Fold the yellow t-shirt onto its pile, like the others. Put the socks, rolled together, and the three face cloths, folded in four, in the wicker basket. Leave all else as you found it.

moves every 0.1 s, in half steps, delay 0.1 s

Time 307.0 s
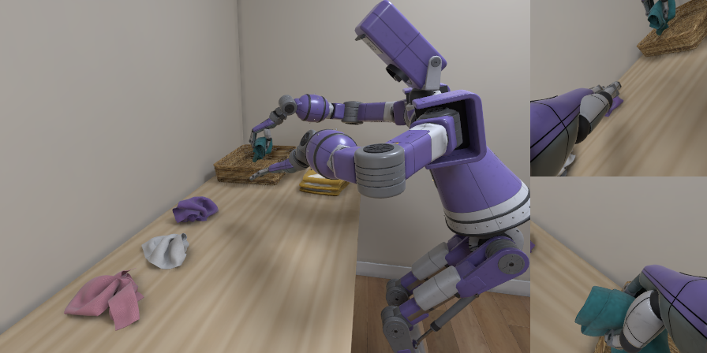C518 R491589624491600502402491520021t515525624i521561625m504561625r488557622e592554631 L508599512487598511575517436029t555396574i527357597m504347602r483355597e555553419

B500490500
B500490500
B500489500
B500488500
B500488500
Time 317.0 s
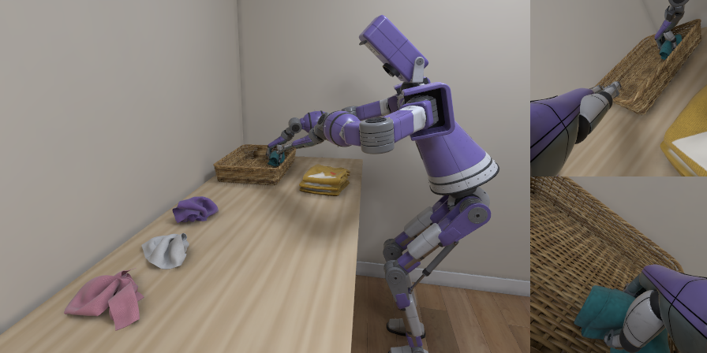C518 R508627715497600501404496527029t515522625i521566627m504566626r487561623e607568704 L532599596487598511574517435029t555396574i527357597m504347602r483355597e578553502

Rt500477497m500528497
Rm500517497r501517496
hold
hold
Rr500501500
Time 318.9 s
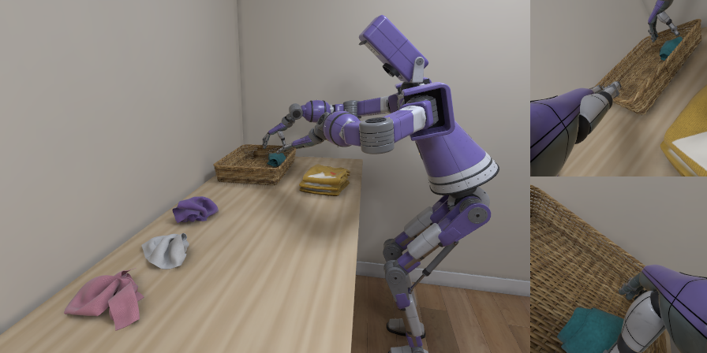C518 R509607715496600501404496527096t515490623i521604625m504604625r488605621e609561708 L532599596487598511574517435029t555396574i527357597m504347602r483355597e578553502

R532446499e529474530
R541452504499498497500
R546460507497496496500
R552464513497492496500
R553472515498490495500
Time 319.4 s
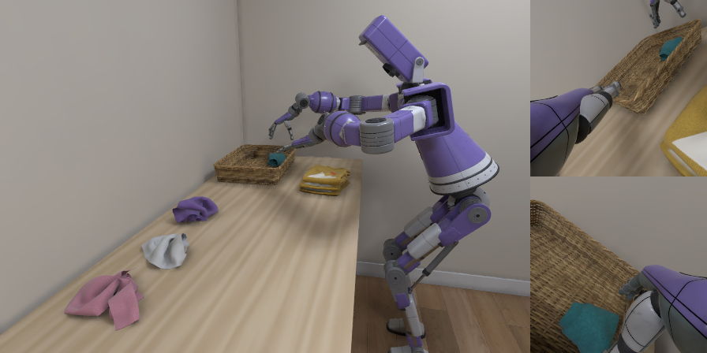C518 R519595715497600501403497525096t515490623i521604625m504604625r488605621e617556716 L532599596487598511574517435029t555396574i527357597m504347602r483355597e578553502

R544482515500490496500
R533490511499492497500
R516498504
R505500503
hold
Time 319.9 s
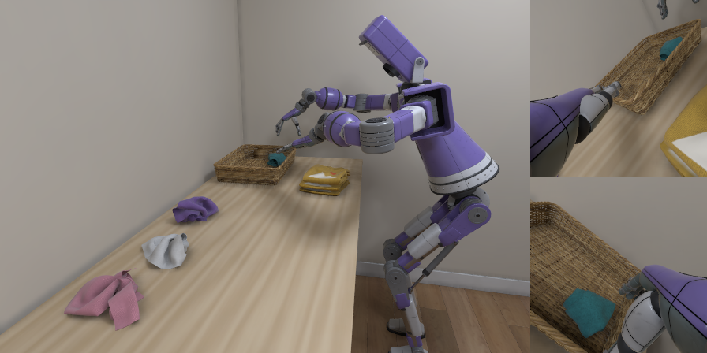C518 R528591718499600500402499518096t515490623i521604625m504604625r488605621e625554721 L532599596487598511574517435029t555396574i527357597m504347602r483355597e578553502

hold
hold
Lt510507504i499505506m500502503
Lt523531520i497516516m500512511r501505506
Lt515561538i495526522m500526518r502514513
Lt481585545i495531520m500539518r503522517
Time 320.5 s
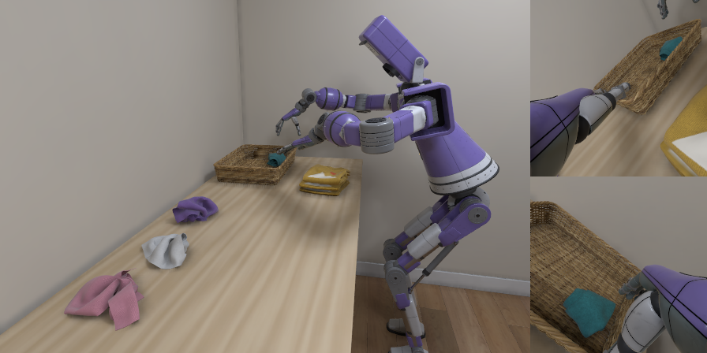C518 R528591718500600500402500519096t515490623i521604625m504604625r488605621e625554721 L532599596487598511574517435037t572413585i525366607m504354610r483358601e578553502

Lt441585531m500527511r503525516
Lt445559512i499511505m500517505
Lt470528500m500509502r502514506
Lt492512497r501510503
Lt495504498
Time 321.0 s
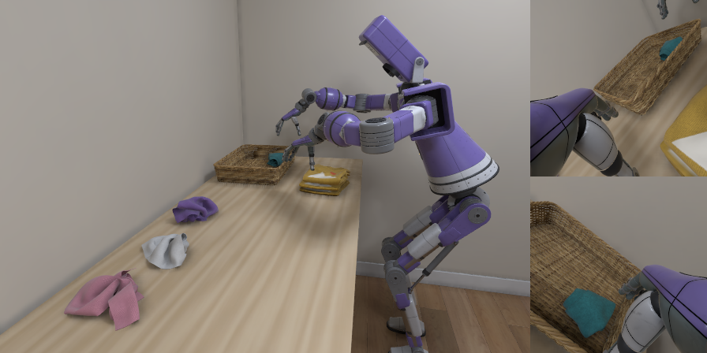C518 R528591718500600500402500519096t515490623i521604625m504604625r488605621e625554721 L532599596487598511574517435096t520509624i521395624m504391625r487389620e578553502

Lt495502499 B500501500
B500504500
B500507500
R499498497 B500510500
B500513500
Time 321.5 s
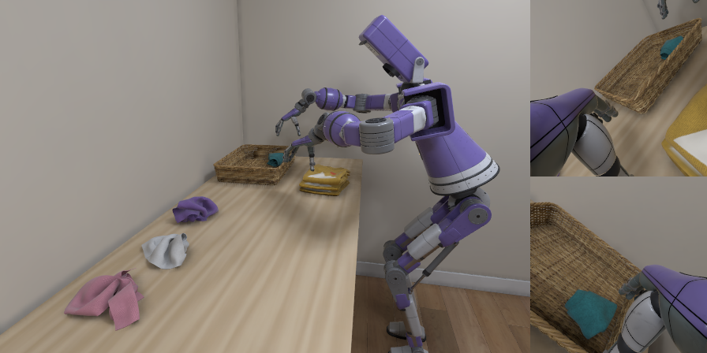C518 R527591717500600500402500519096t515490623i521604625m504604625r488605621e625554719 L531599594487598511574517435096t515512623i521394624m504393625r487393621e578553501

B500516500
B500519501
B500522501
B500524501
B500526500
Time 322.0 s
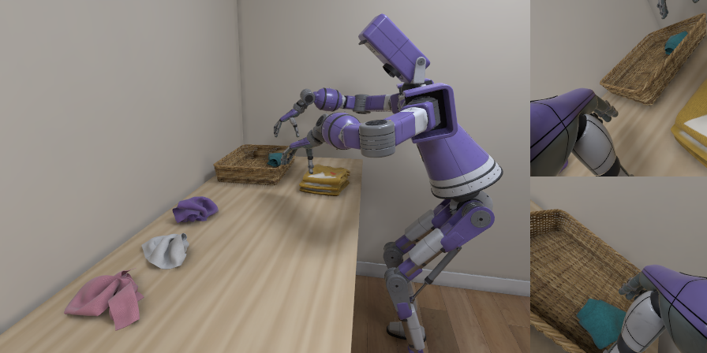C518 R524591707500600500402500518096t515490623i521604625m504604625r488605621e622554711 L529599585487598511574517436096t515512623i521394624m504393625r487393621e575553492

B500529500
B500531500
B500533501
B499534501
B499536501
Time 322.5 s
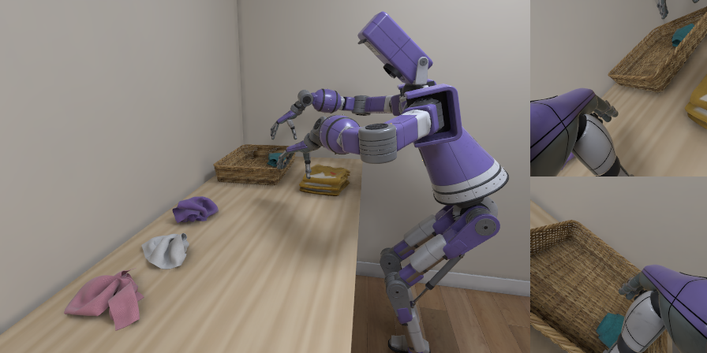C518 R520591692500600500402500518096t515490623i521604625m504604625r488605621e618554696 L524599570487598511575517436096t515512623i521394624m504393625r487393621e571553478

B500538500
B500539500
B500539501
B500540501
B500541501
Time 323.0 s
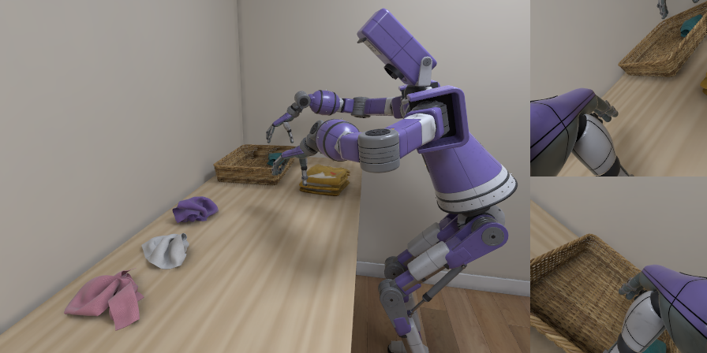C518 R514591672500600500402500518096t515490623i521604625m504604625r488605621e613554677 L519599550487598511575517436096t515512623i521394624m504393625r487393621e566553459

B500542501
B500542501
B500542501
B500542500
B500541500
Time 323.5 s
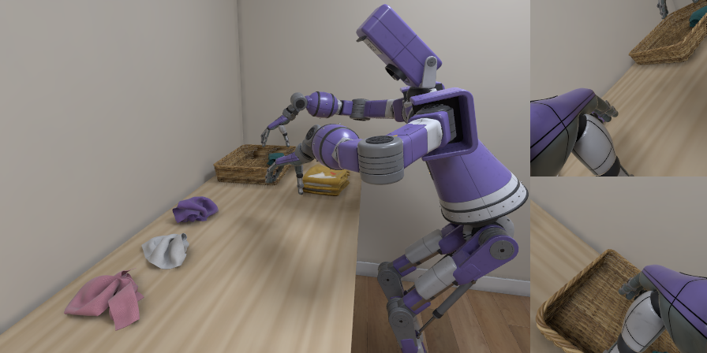C518 R508591651500600500402500518096t515490623i521604625m504604625r488605621e606554656 L513599529486598511575517436096t515512623i521394624m504393625r487393621e561553437

B499540501
B499538501
B500537501
B500537500
B500535501
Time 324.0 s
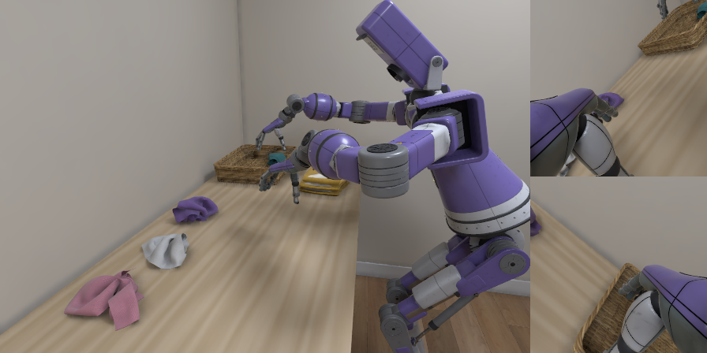C518 R502591631500600500402500518096t515490623i521604625m504604625r488605621e601554636 L508598509486598511575517436096t515512623i521394624m504393625r487393621e556553417

B500533501
B500531501
B500528500
B500526500
B500525500
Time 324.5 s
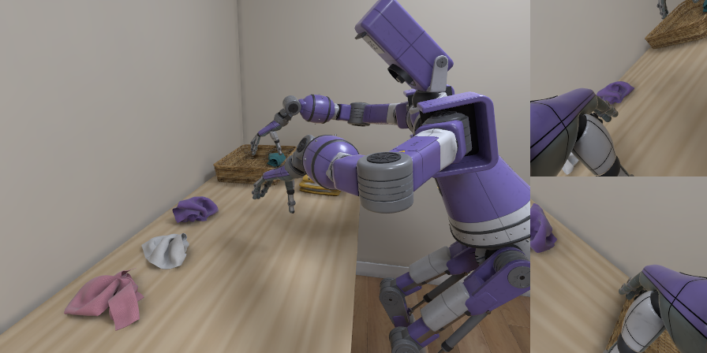C518 R498591615500600500402500517096t515490623i521604625m504604625r488605621e596554620 L504599493486598511575517436096t515512623i521394624m504393625r487393621e551553401

B500522501
B500519501
B500516500
B500514500
B500511500
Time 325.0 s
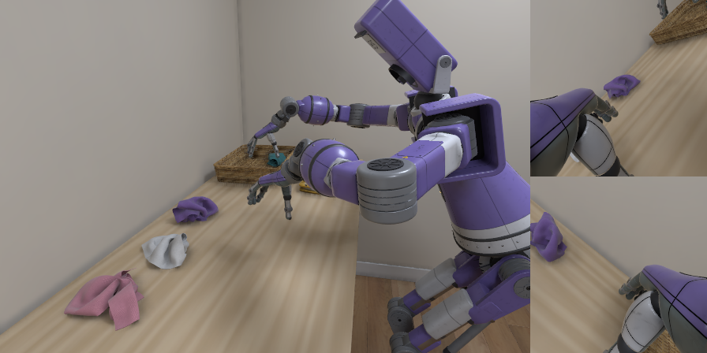C518 R495591605500600500401500517096t515490623i521604625m504604625r488605621e593554609 L501599483486598511575517436096t515512623i521394624m504393625r487393621e549553390

B500508500
B500505500
hold
hold
hold
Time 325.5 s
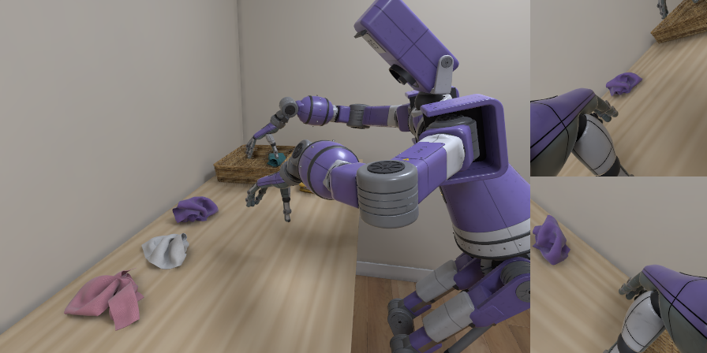C518 R494591601500600500401500517096t515490623i521604625m504604625r488605621e592554605 L500599479486598511575517437096t515512623i521394624m504393625r487393621e548553386

R493502492501500503500t500507501i500497500m500497500r500496500 L489500508500498500500t500491502i500503501m500504500r500504500
R485506482t500513501i500491500m500491500r500491500 L473502515502496501500t500486502i500509502m500509500r500510500
R474510472502500505500t500515501i500487500m500488500r500488500 L457504524501492503500t500484501i500511501m500512500r500512500
R468514467501500507500t500512500i500488500m500488500r500488500 L449506531501492503500t500489500i500512500m500512500r500512500
R467514464501500510500t500512500i500488500m500488500r500488500 L444504535501492503500t500490500i500509500m500512500r500512500
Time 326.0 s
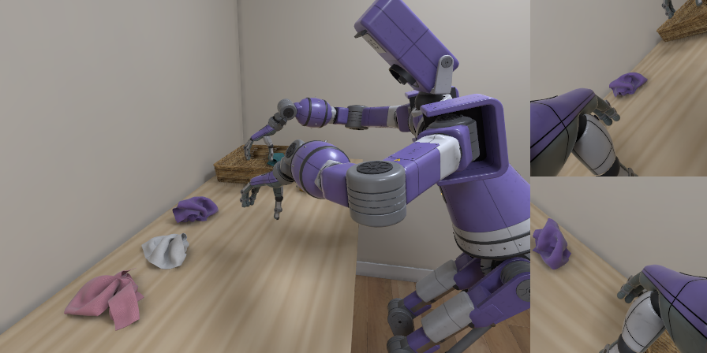C518 R490592598497600501402496517074t515504625i521592625m504594625r488594621e590555604 L494599483485598511578518440077t515497625i521405626m504404625r487404621e544554390

R466514463501500510500t500511500i500488500m500488500r500488500 L442504535503490504500t500489500i500511500m500512500r500512500
R466514463501502510500t500506500i500494500m500488500r500489500 L442504535503490504500t500495500i500511500m500512500r500512500
R466514463502502508500t500503500i500495500m500495500r500495500 L442506535503490504500t500497500i500510500m499506500r500505500e470504547
R467514461502500508500t500499500i500499500m500500499r500496500 L441504536501490503500t500498500i500504500m499505500r500505500
R466514463501500510500t500504500i500496500m500500499 L440504535501490503500i500503500m500504500
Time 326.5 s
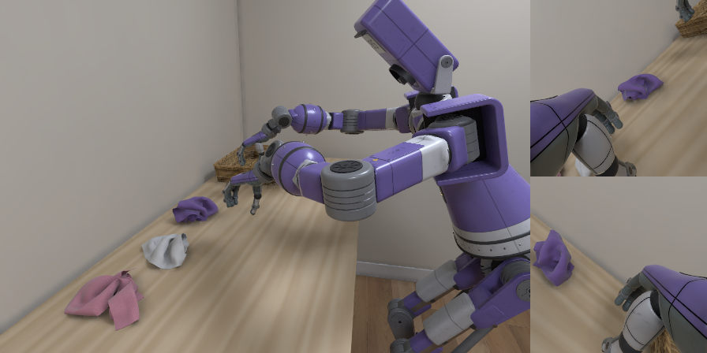C518 R481596588489599502402489518049t515515625i521579625m504579625r488579621e584559600 L479601493482598511582521447052t515487625i521421626m504420626r487420621e536557402

R466514463501500510500t500501500i500498500m500497500 L441504534503490504500t500497500
R466514463501500510500t500503500i500498500m500499501 L442504535503490504500i500503500m500501500
R466514463502500508500t501509498i500494499m500497500 L442504535503490504500t500492499i500506499m500502499
R466514463502500508500t500500499i501500500m500499500e474506477 L444504535502490505500t500499500i500500499m500500499
R465514460501500510500t500498500i500502500 L441504536502490505500i500498500m500499500e481500560
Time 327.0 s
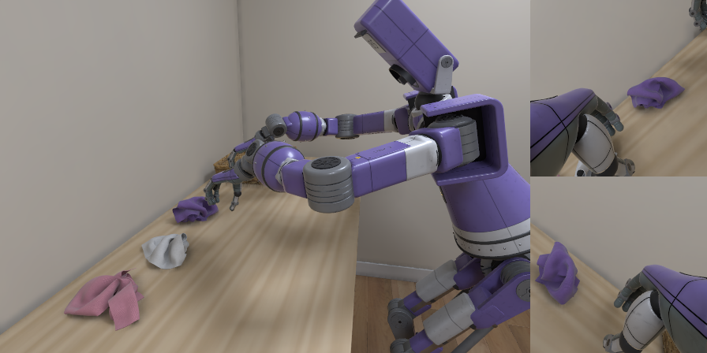C518 R471600578481598504403481518039t515521624i521574625m504577625r488577621e577562594 L463602502480597511586523454041t515481624i521426625m504424625r487423621e529559416

R467512464501502510500 L443504533503490504500m500499500
R473510469501502507500i500501500 L453502527503492504500t500501500
R480508478502500505500 L468504521501494503500
R490504490 L483500511
hold
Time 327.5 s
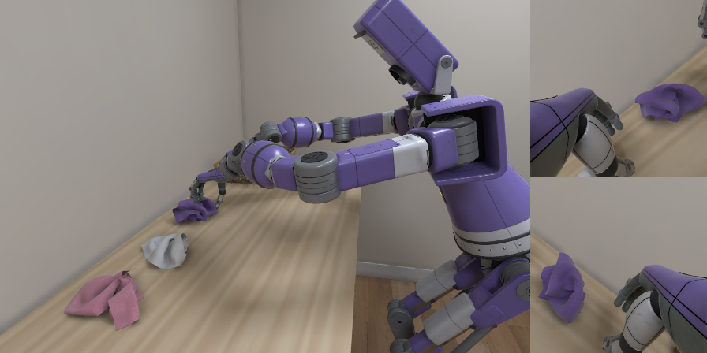C518 R464602570475597505405474518045t515517624i521577625m504577625r488577621e571564588 L451603509477597510588525461045t515483625i521423626m504423625r487423621e525559430

hold
hold
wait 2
R496500491501500503500t500502500r500498500 L506500494
R489500478501498507500t500507500i500496500m500498500 L511498488
R481502464500496512500t500502500i500499500m500499500 L517498482499502497500
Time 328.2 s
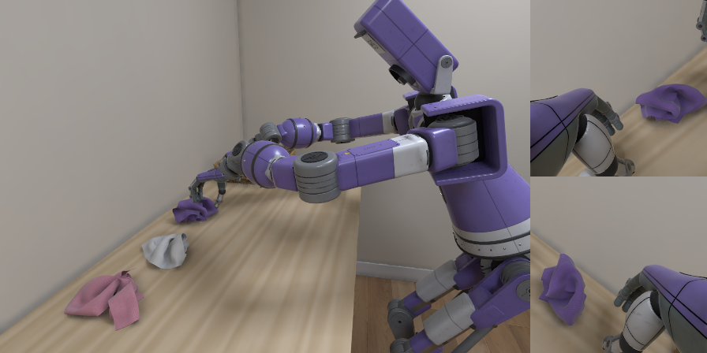C518 R463603569473596505405473518044t515518624i521577625m504577625r488576622e571565587 L452602508476597510588526461045t515483625i521423626m504423625r487423621e525559430

R476504457501496514500t500507499i500496500m500497500 L522496476
R473506453503496515500t500498500i500499500m500499500 L528496474499502497500
R472508455502496517500i500500501 L530496471
R472510455502496517500i500501500 L530494471499504497500
R471512457503496515500 L531494469
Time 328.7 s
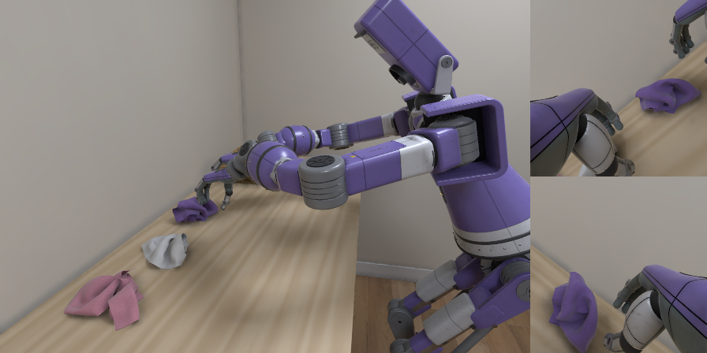C518 R456604558461592505409460514039t515520624i521574626m504574625r488575622e568569582 L458601502478597510588524459045t515483625i521423626m504423625r487423621e527559422

R469516456503496515500e483516464 L533494465499504497500e514488458
R468516458503496515500 L535496465499504497500
R472520460501496514500 L536492463497504496500
R474524465502498513500 L538494464497504496500
R474522472500498512500 L537492461
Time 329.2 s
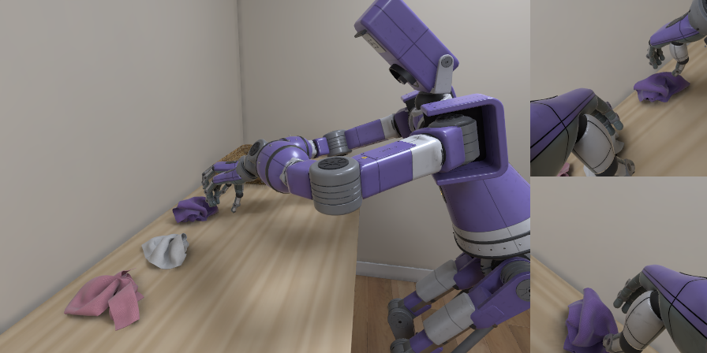C518 R448608547449586505415449510040t515519624i521574625m504575625r488575622e564574572 L467600493480598510587522456045t515483625i521423626m504423625r487423621e531557410

R477524476501498510500 L537494461499504497500
R480524482 L537494461497504496500
R484524487 L538494464497504496500
R485528494 L539494462499504497500
R483532498 L539494462500504496500
